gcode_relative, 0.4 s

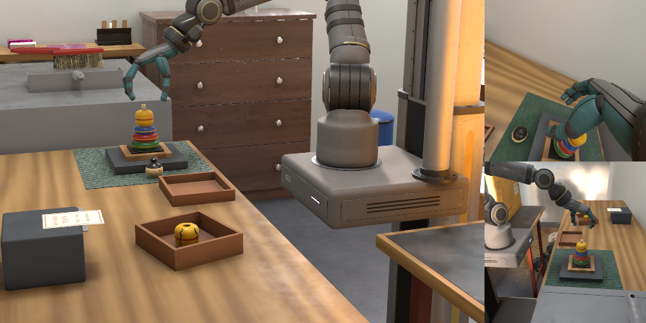R 468 -94 164, 13 25 -96, 95 -29 6, 52, tips 12 7 105, 20 71 105, 5 72 106. Base. Camera 727 1408 449, -28 -92 -27, -96 29 0

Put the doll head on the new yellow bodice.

G91 G1 X0.6 Y27.7 Z-45.6 A-9.0 B4.1 C12.1 S52.2
